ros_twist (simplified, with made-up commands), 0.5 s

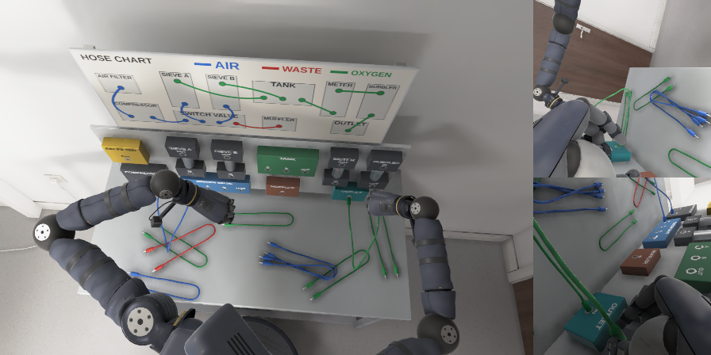R 681 -174 254, 56 9 -82, -44 87 -21, 2, tips 15 35 124, 16 58 126, 7 45 63, -10 43 55, -22 42 50. L 404 224 369, 42 -8 -90, 17 99 0, 19, tips 15 -23 124, 15 -71 125, 6 -44 74, -10 -40 66, -22 -39 60. Base. Camera 115 -63 1442, 37 19 -91, 45 -90 -1

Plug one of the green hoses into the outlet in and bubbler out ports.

right_twist: {linear: {x: 0.042, y: 0.028, z: -0.062}, angular: {x: -0.01, y: 0.03, z: -0.04}}
right_gripper: {position: 0.000}
right_thumb: {thumb_x: 0.000, thumb_y: 0.000, thumb_z: 0.000}
right_index: {index_x: 0.000, index_y: 0.000, index_z: 0.000}
right_middle: {middle_x: 0.000, middle_y: 0.000, middle_z: 0.000}
right_ring: {ring_x: 0.000, ring_y: 0.000, ring_z: 0.000}
right_little: {little_x: 0.000, little_y: 0.000, little_z: 0.000}
left_twist: {linear: {x: 0.000, y: 0.000, z: 0.000}, angular: {x: 0.00, y: 0.00, z: 0.00}}
left_gripper: {position: 0.019}
left_thumb: {thumb_x: 0.000, thumb_y: 0.000, thumb_z: 0.000}
left_index: {index_x: 0.000, index_y: 0.000, index_z: 0.000}
left_middle: {middle_x: 0.000, middle_y: 0.000, middle_z: 0.000}
left_ring: {ring_x: 0.000, ring_y: 0.000, ring_z: 0.000}
left_little: {little_x: 0.000, little_y: 0.000, little_z: 0.000}
cmd_vel: {linear: {x: 0.000, y: 0.000}, angular: {z: 0.000}}
